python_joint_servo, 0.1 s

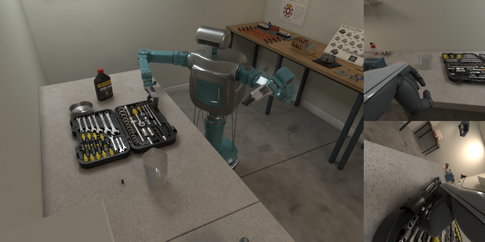R joints 106 70 -97 118 90 -40 -33, 527 -228 891, 37 -4 -93, 27 96 7, 4, tips 18 33 106, 18 61 108, 6 44 73. L joints 93 70 -34 82 107 -91 25, 519 390 1139, -5 -61 -79, -100 9 0, 5, tips 18 -32 107, 18 -61 108, 6 -44 74. Torso joints 192. Base. Camera 1624 753 1807, -68 -46 -57, -56 83 1
right.servo_j([1.856, 1.219, -1.692, 2.067, 1.576, -0.701, -0.576])
right.gripper.move(0.004)
right.move_thumb(0.018, 0.033, 0.106)
right.move_index(0.018, 0.061, 0.108)
right.move_middle(0.006, 0.044, 0.073)
left.servo_j([1.626, 1.224, -0.588, 1.433, 1.860, -1.595, 0.441])
left.gripper.move(0.005)
left.move_thumb(0.018, -0.032, 0.107)
left.move_index(0.018, -0.061, 0.108)
left.move_middle(0.006, -0.044, 0.074)
torso.move(0.192)
base.move(0.000, 0.000, 0.000)

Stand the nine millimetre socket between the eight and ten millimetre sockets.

right.servo_j([1.898, 1.225, -1.657, 2.059, 1.603, -0.762, -0.539])
right.move_middle(0.006, 0.044, 0.074)
left.move_index(0.019, -0.061, 0.108)
